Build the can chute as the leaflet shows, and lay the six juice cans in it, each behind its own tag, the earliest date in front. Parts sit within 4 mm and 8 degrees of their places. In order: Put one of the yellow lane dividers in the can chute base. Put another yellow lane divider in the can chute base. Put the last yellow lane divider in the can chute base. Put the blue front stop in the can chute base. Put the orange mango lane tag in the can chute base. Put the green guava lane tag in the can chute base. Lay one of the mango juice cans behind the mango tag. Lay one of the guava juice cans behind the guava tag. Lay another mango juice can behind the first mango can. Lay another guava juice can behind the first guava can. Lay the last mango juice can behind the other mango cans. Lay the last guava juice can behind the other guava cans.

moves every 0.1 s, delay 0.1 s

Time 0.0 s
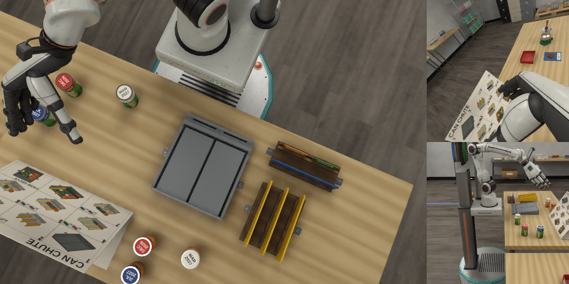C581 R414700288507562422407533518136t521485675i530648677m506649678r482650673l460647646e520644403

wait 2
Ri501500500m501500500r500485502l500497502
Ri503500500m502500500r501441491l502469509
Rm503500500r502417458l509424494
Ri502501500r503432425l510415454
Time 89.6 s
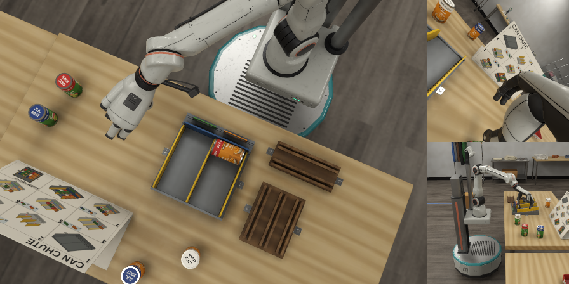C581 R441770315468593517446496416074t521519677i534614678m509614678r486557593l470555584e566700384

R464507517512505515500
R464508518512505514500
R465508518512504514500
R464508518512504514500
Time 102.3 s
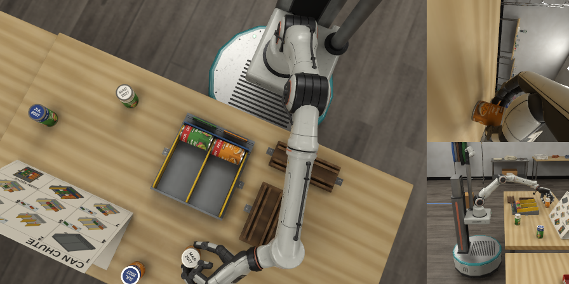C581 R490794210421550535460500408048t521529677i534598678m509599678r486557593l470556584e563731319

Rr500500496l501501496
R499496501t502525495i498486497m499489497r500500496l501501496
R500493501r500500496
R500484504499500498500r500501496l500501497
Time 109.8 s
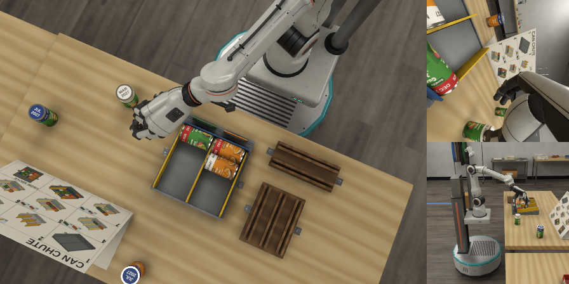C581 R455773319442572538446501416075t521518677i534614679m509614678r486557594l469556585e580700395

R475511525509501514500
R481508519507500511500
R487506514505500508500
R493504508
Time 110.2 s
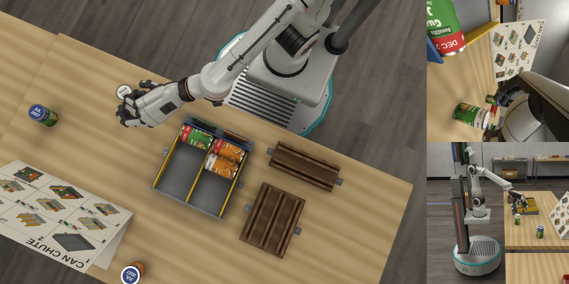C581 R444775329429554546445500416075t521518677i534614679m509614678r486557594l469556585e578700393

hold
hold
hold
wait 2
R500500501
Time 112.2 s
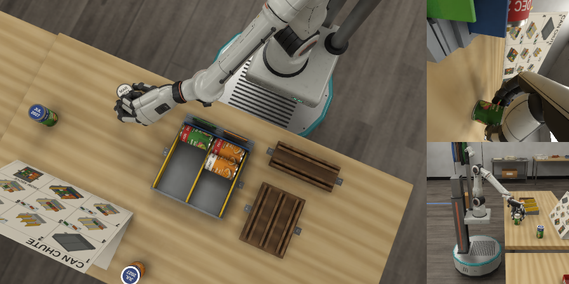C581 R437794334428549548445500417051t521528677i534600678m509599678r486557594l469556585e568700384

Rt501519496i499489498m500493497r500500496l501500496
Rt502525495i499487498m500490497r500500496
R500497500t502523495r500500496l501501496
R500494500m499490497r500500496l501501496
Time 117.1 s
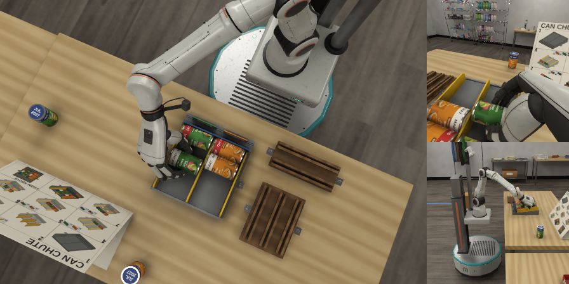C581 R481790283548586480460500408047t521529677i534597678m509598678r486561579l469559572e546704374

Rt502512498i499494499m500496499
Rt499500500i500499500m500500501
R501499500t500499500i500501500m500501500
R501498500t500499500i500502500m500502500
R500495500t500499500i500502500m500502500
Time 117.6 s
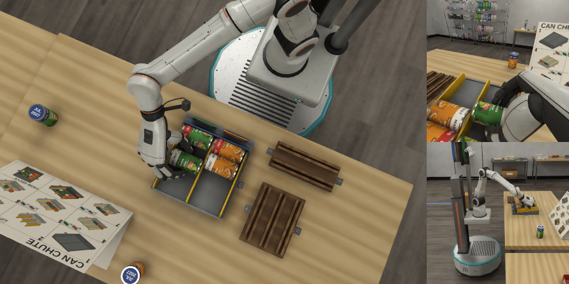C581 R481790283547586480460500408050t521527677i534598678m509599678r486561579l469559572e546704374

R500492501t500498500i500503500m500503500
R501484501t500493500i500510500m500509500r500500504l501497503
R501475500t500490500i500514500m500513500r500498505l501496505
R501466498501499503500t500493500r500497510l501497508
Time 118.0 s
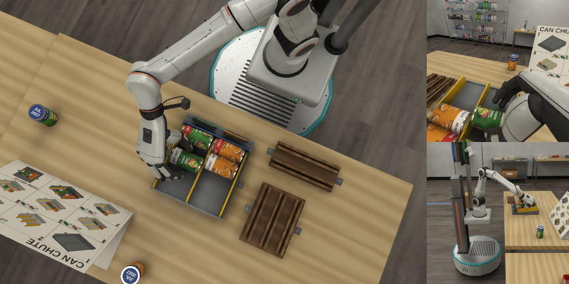C581 R481785283547586480460500408062t521522677i534606678m509606678r486560582l469557574e547704374

R500461493502498507500t500498500
R498463483503498512500r500500505l501499504
R495472473503498515500r500500503l501500503
R493478466504497516500r500500503
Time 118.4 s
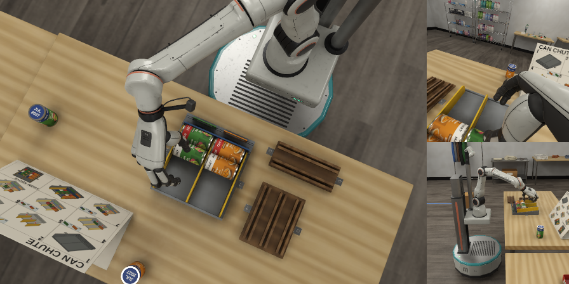C581 R479770277536592484462498407074t521518677i534614678m509614678r486558590l470555582e551703375

R493484463504497517500l500500502
R493489463503497518500r500499502l500500502
R493493464503497518500
R493495465504497518500
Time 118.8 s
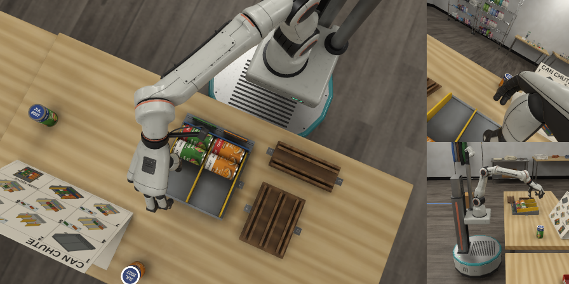C581 R474765262512599491468496405074t521518677i534614678m509614678r486557593l470555584e551704369

R493497466504497519500
R494498466503497519500
R494499468503497518500
R494500468503497518500
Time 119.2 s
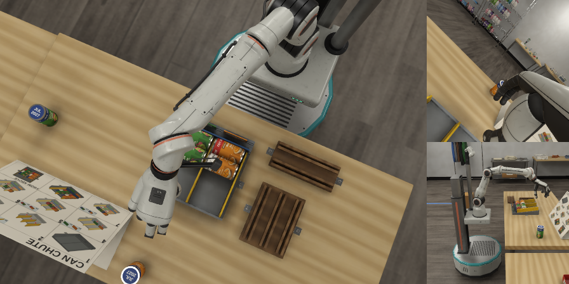C581 R470763247486599498474494404074t521518677i534614678m509614678r486557594l470555585e549706362

R494501468503496518500
R494503468503496519500
R493503468503497519500
R493504468503497518500
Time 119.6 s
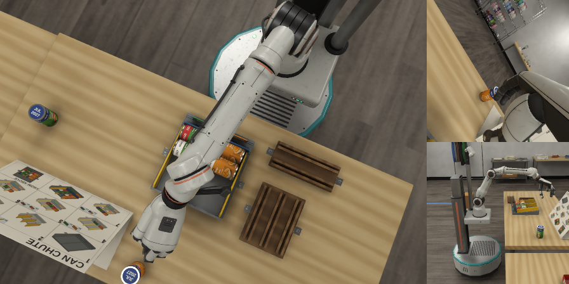C581 R466764233461592502480494402074t521518677i534614678m509614678r486557594l470555585e549709353

R493505466504496518500
R492507466504496519500
R492508465504496519500
R491511465504497518500
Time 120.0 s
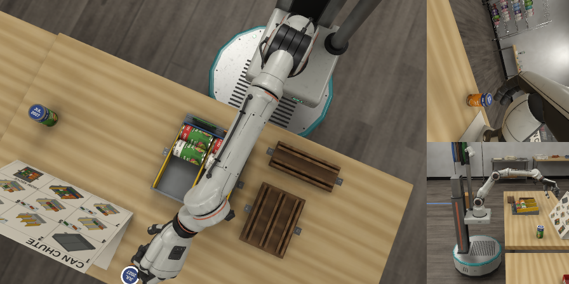C581 R461765218438578505486496401074t521518677i534614678m509614678r486557594l470555585e548715342

R491514464504497518500
R491520466504496518500
R491523470503496517500
R494523480502497513500
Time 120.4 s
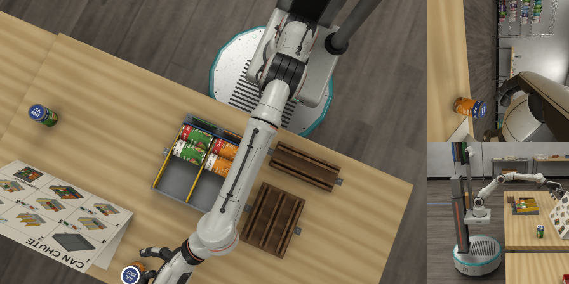C581 R456771202420559506492499400074t521518677i534614678m509614678r486557594l470555585e547725329

R497520491501498509500
R499511498
hold
hold
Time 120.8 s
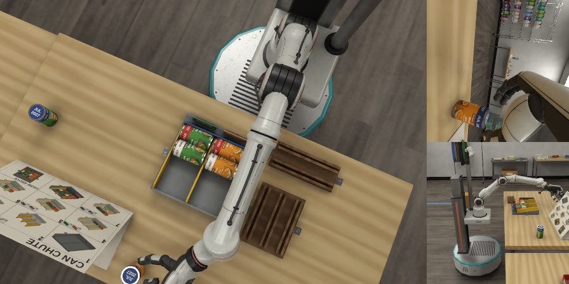C581 R455777198414550505494500400074t521518677i534614678m509614678r486557594l470555585e547730324

hold
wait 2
R499499502
hold
hold
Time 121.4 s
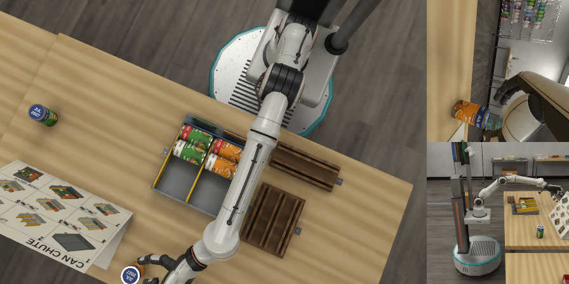C581 R455777198414550505494500400074t521518677i534614678m509614678r486557594l470555585e547730324

hold
R496506502t500505500i500495500m500494500
R492514503
R487528504501500500500t500505500i500495500m500494500
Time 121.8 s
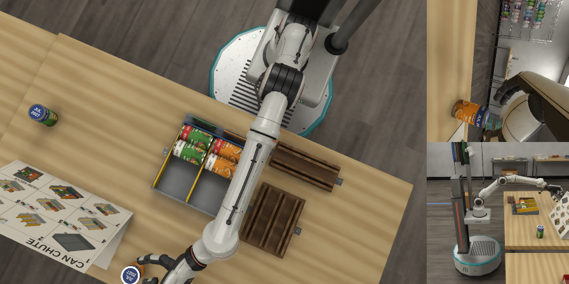C581 R454778198414550505494500400072t521519677i534613678m509613678r486557594l470555585e546730324

R485535504t500504500i500495500m500494500
R487532503t500504500i500495500m500494500
R493520502t500504500i500495500m500494500
R498508501t500505500i500495500m500500499
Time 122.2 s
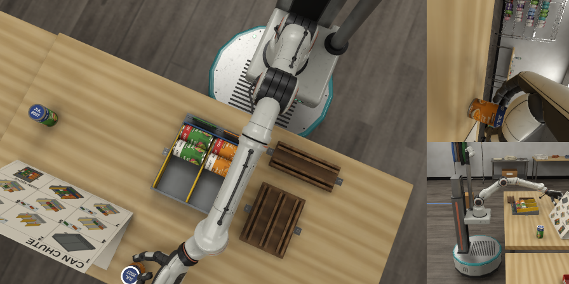C581 R448791199414550506494501400058t521525677i534605678m509604678r486557594l470555585e543734322

Rt500505500i500495500
Rt500505500i500495500m500502500
Rt500501500i500499500
Rt500509498i499496499m500496499r500501498l501501498
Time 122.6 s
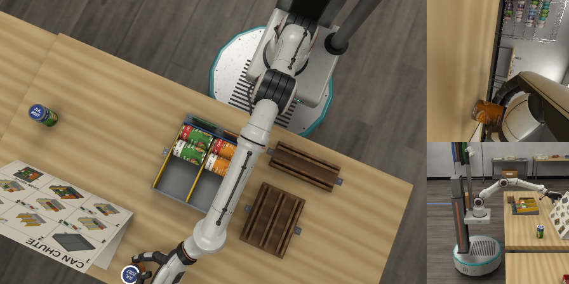C581 R448794199414550506494501400051t522530677i534600678m509604678r486557594l470555585e543735322

Rt501518496i499492498m500491498r500500496l501501496
Rt502523495i499488497m500489497r500500496
Rr500500496l501501496
R500497501t501522495i498487497m500490497r500500496l501501496
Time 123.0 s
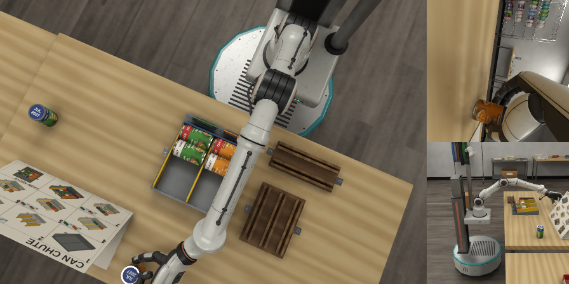C581 R447794199414550506494501400047t522532676i534600678m509601677r486557590l470556581e543735322

R500493501r500500496
R501484502499500499500r500501496l500501497
R501474503498501496500r500501496l500501497
R503464507497502490500
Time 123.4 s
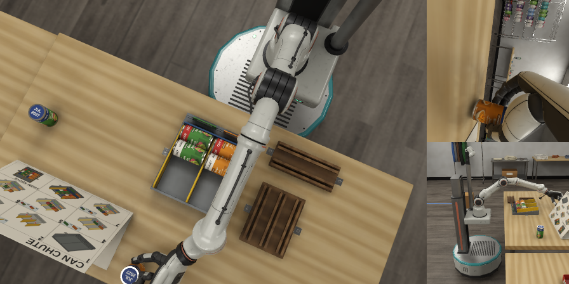C581 R448790200414551505494500400047t522532677i534600678m509601677r486558585l470558576e543734323

R507459511497503485500r499501497l500501497
R512461516496503484500
R516469520496503483500t502522495r499502498l500501498
R518476524496503482500
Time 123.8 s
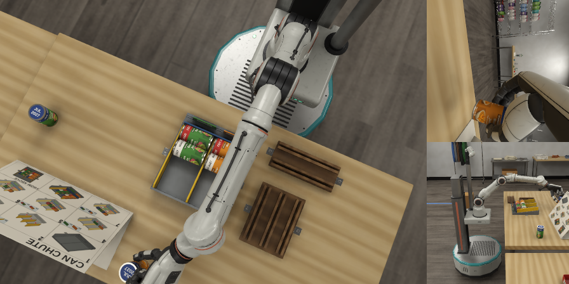C581 R452775205427568506489497401047t521532677i534600678m509601677r486558581l469559573e543729327

R519481525495503482500
R518486526496503483500r500502498
R518490526496503482500
R518493526496504482500
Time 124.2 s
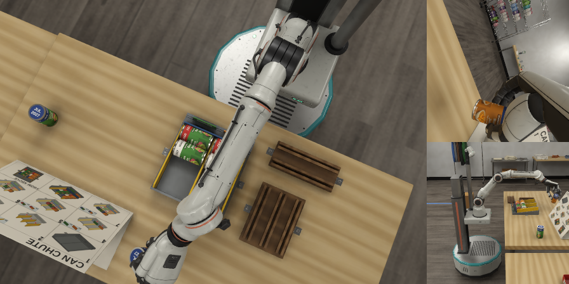C581 R461769215447585503484494401047t522532677i534600678m509601677r486561580l469559572e545720337

R518495527497504482500
R518496526497503482500
R517497526496503482500
R518499527496504482500
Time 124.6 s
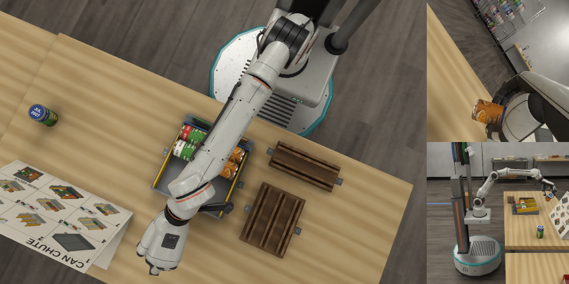C581 R471767225471596499478492403047t522532677i534600678m509601677r486561579l469559572e546714346

R518501527497504482500
R517501526497503482500
R518502527497503482500
R519503528497504482500
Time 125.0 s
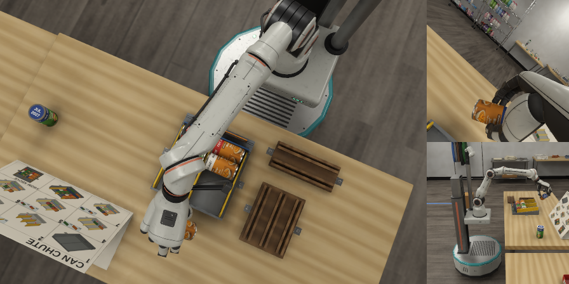C581 R480768236497600494472493404047t522532677i534600678m509601677r486561579l469559572e548709355

R519503528497504482500
R519504529497503482500
R520506530496503482500
R522508531497503482500
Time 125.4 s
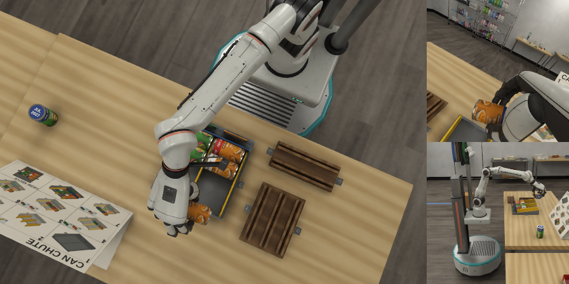C581 R490769248522597487465495406047t522532677i534600678m509601677r486561579l469559572e551705364

R522510531497503483500
R518511525498502486500
R513511518499501490500
R507510510500501494500
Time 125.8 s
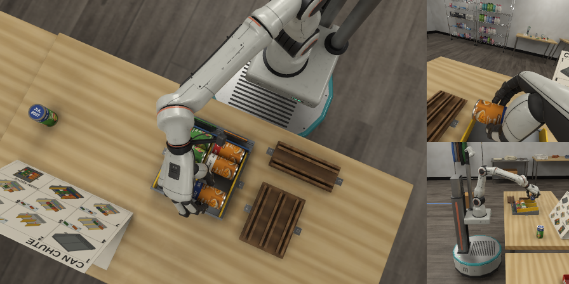C581 R499773258541589481461498408047t521532677i534600678m509601677r486561579l469559572e556702372

R504508506501501496500
R501504504501500498500
hold
hold
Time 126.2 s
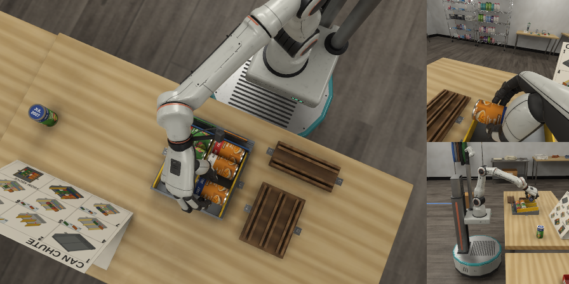C581 R501776260545587480460500408047t521532677i534600678m509601677r486561579l469559572e556702373

hold
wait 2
R501498500
hold
hold
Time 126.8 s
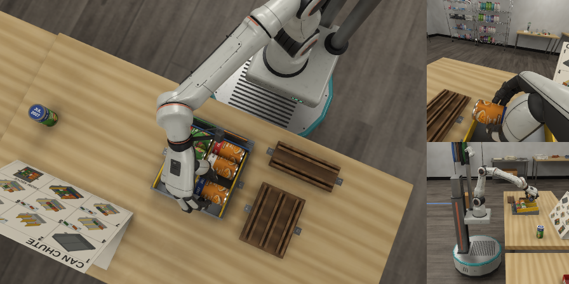C581 R501775260545587481460500408047t521532677i534600678m509601677r486561579l469559572e556702373

R501499501
hold
R500499501
R499504502499500499500
R499510502
R500517501499501499500
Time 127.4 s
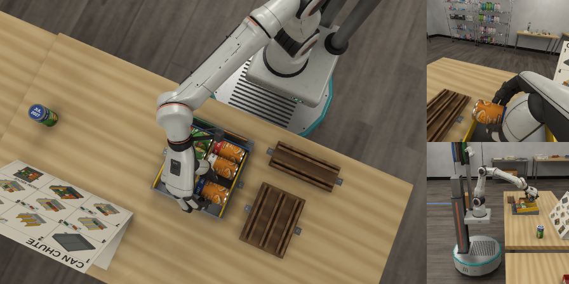C581 R501777260546587480460500408047t521532677i534600678m509601677r486561579l469559572e556702373

R500521501
R500521501
R500517501
R501511501
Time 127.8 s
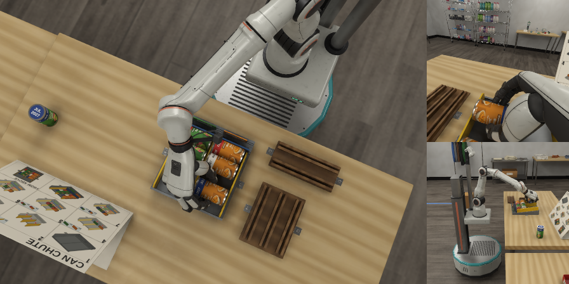C581 R500786260546586479460500408047t521532677i534600678m509601677r486561579l469559572e554703372

R501505501500500500500
R500501501
hold
hold
hold
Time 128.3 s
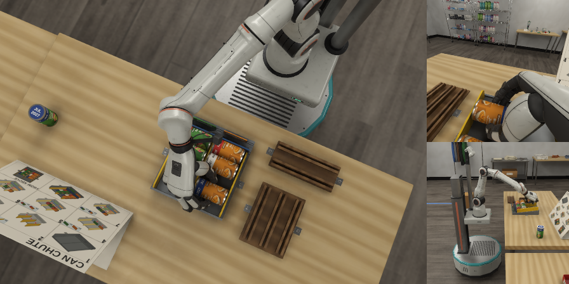C581 R501789260547586479460500408047t522532677i534600678m509601677r486561579l469559572e553703371

R501500500t501511498i500494499m499495499
Rt500501500i500499500m500499500
R501499501t500499500i500501500m500501500
R500498501t500499500i500502500m500502500
R500496501t500499500i500503500m500503500
R500492500t500498500i500503500m500503500
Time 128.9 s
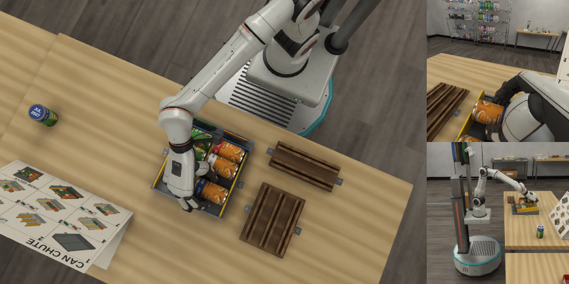C581 R501788260547586480460500408051t521530677i534602678m509603677r486561579l469559572e553703371

R501483500t500492500i500508500m500508500r500498505l500498504
R501476501t500492500i500509500
R498474502501500501500m500505500r500498510l501497508
R493476504501500502500r500498507l501499505
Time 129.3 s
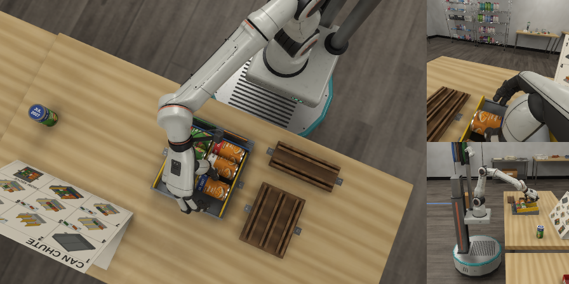C581 R500781261546586480460500409067t521522677i534611678m509611677r486559584l469557576e555702372

R481481509503500505500r500500505l500500504
R468487515505501508500m500501500r500500503l500500502
R460493519506501511500r500500503l501500502
R456496520507501513500l501500502
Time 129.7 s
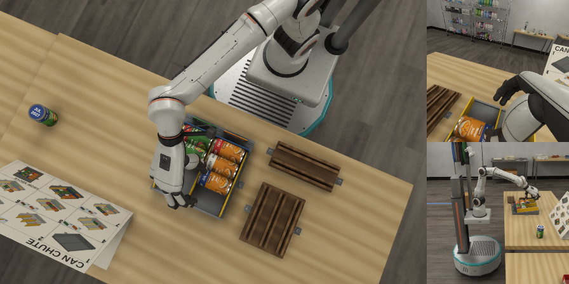C581 R490774265538591484458501409070t521521677i534612678m509612678r486558591l469556582e554702373

R455497520508501515500r500499502l501500502
R455498521509501516500
R457498520509502517500l500499501
R457499519509502517500
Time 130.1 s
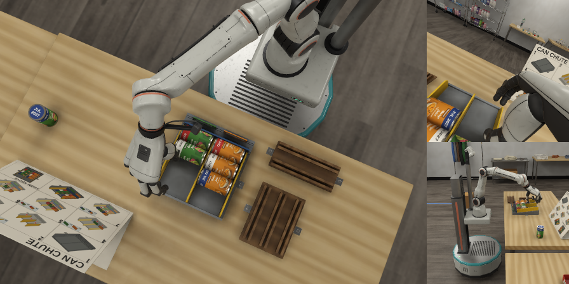C581 R469773274517598495457503410070t521521677i534612678m509612678r486557594l470556584e551703372

R459500519509501517500
R460501519509501517500
R460501518509502517500
R460501517509502517500
